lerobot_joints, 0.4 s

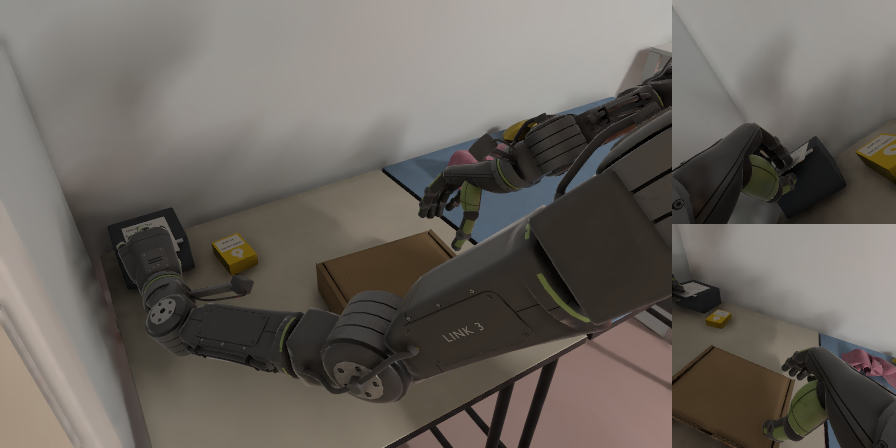R joints 62 19 -91 113 19 -81 112, 428 60 122, 7 36 -93, 99 -13 3, 75, tips 15 2 124, 21 92 125, 4 92 125, -13 92 122, -27 91 108. L joints 33 18 29 38 106 -37 -113, 672 461 77, 79 -2 -61, -61 3 -79, 12, tips 15 -32 124, 21 -58 126, 4 -60 125, -12 -56 122, -28 -60 109. Torso joints 438. Base. Camera -68 534 616, 71 -40 -59, -51 -86 -3
{"right_j1.pos": 61.8, "right_j2.pos": 19.4, "right_j3.pos": -91.3, "right_j4.pos": 113.4, "right_j5.pos": 18.7, "right_j6.pos": -81.2, "right_j7.pos": 112.1, "right_grip.pos": 78, "right_thumb_x.pos": 14.9, "right_thumb_y.pos": 2.0, "right_thumb_z.pos": 124.1, "right_index_x.pos": 21.0, "right_index_y.pos": 91.9, "right_index_z.pos": 125.4, "right_middle_x.pos": 3.7, "right_middle_y.pos": 91.9, "right_middle_z.pos": 125.5, "right_ring_x.pos": -12.6, "right_ring_y.pos": 92.4, "right_ring_z.pos": 121.7, "right_little_x.pos": -26.7, "right_little_y.pos": 91.3, "right_little_z.pos": 108.4, "left_j1.pos": 33.5, "left_j2.pos": 18.5, "left_j3.pos": 29.0, "left_j4.pos": 38.3, "left_j5.pos": 105.8, "left_j6.pos": -37.4, "left_j7.pos": -113.1, "left_grip.pos": 13, "left_thumb_x.pos": 15.2, "left_thumb_y.pos": -31.9, "left_thumb_z.pos": 124.1, "left_index_x.pos": 20.9, "left_index_y.pos": -58.3, "left_index_z.pos": 125.7, "left_middle_x.pos": 3.9, "left_middle_y.pos": -60.0, "left_middle_z.pos": 125.0, "left_ring_x.pos": -12.1, "left_ring_y.pos": -56.1, "left_ring_z.pos": 122.1, "left_little_x.pos": -27.9, "left_little_y.pos": -59.9, "left_little_z.pos": 109.3, "t1.pos": 437.6, "forward.pos": 0.0, "left.pos": 0.0, "turn_left.pos": 0.0}

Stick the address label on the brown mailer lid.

{"right_j1.pos": 61.9, "right_j2.pos": 19.3, "right_j3.pos": -91.3, "right_j4.pos": 113.3, "right_j5.pos": 18.7, "right_j6.pos": -81.2, "right_j7.pos": 112.0, "right_grip.pos": 78, "right_thumb_x.pos": 14.9, "right_thumb_y.pos": 1.7, "right_thumb_z.pos": 124.1, "right_index_x.pos": 21.0, "right_index_y.pos": 92.1, "right_index_z.pos": 125.4, "right_middle_x.pos": 3.7, "right_middle_y.pos": 92.1, "right_middle_z.pos": 125.5, "right_ring_x.pos": -12.6, "right_ring_y.pos": 92.6, "right_ring_z.pos": 121.7, "right_little_x.pos": -27.5, "right_little_y.pos": 93.6, "right_little_z.pos": 107.3, "left_j1.pos": 33.6, "left_j2.pos": 18.5, "left_j3.pos": 29.1, "left_j4.pos": 38.0, "left_j5.pos": 105.8, "left_j6.pos": -37.5, "left_j7.pos": -113.3, "left_grip.pos": 0, "left_thumb_x.pos": 15.3, "left_thumb_y.pos": -38.5, "left_thumb_z.pos": 124.2, "left_index_x.pos": 20.9, "left_index_y.pos": -56.9, "left_index_z.pos": 125.0, "left_middle_x.pos": 3.9, "left_middle_y.pos": -52.4, "left_middle_z.pos": 125.1, "left_ring_x.pos": -12.2, "left_ring_y.pos": -52.9, "left_ring_z.pos": 121.4, "left_little_x.pos": -27.9, "left_little_y.pos": -53.1, "left_little_z.pos": 109.3, "t1.pos": 437.6, "forward.pos": 0.0, "left.pos": 0.0, "turn_left.pos": 0.0}
